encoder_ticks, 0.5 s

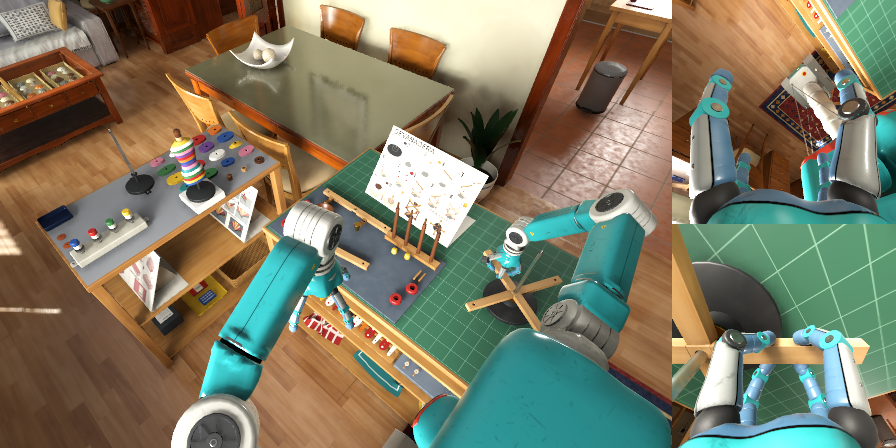R joints 22 100 -77 92 -78 34 -110, 228 -654 65, 1 -3 -100, 24 -97 4, 31, tips 0 -21 122, 22 0 122, 0 22 122, -23 0 122. L joints 111 24 -65 73 -71 104 -14, 418 -14 493, 0 0 -100, -1 -100 0, 126, tips 0 73 123, 73 0 123, 0 -73 123, -73 0 123. Torso joints 554. Base. Camera 144 225 1133, 45 -47 -76, -74 -67 -2
2296,3185,1177,3095,1160,2439,797,31,0,-21,122,22,0,122,0,22,122,-23,0,122,3316,2325,1308,2881,1242,3237,1894,126,0,73,123,73,0,123,0,-73,123,-73,0,123,554,0,0,2048

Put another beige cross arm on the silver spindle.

2297,3176,1178,3082,1168,2450,787,16,0,-3,113,-6,2,105,0,-6,105,5,2,105,3316,2325,1308,2881,1242,3237,1894,126,0,73,123,73,0,123,0,-73,123,-73,0,123,554,0,0,2048
